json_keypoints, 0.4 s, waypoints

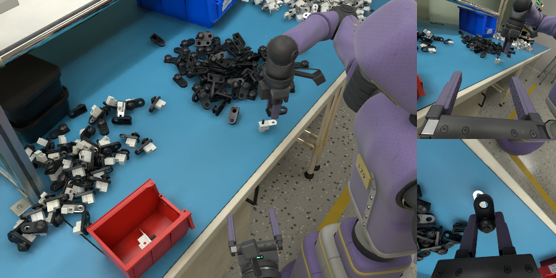R 222 -275 84, 0 0 -100, -9 100 0, 24. L 339 39 120, -3 -100 7, -99 4 13, 68. Camera 462 413 791, -7 -65 -75, -99 12 0
{"right": {"points": [222.2, -275.3, 204.3, 223.8, -296.7, 84.2, 220.0, -253.1, 84.4]}, "left": {"points": [342.7, 158.7, 111.6, 295.1, 40.9, 125.5, 382.2, 37.2, 113.9]}}

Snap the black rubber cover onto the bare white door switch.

{"right": {"points": [213.8, -288.5, 201.3, 214.7, -299.2, 81.4, 212.8, -279.0, 81.3]}, "left": {"points": [342.9, 159.1, 110.7, 295.2, 41.4, 124.8, 382.4, 37.6, 113.3]}}
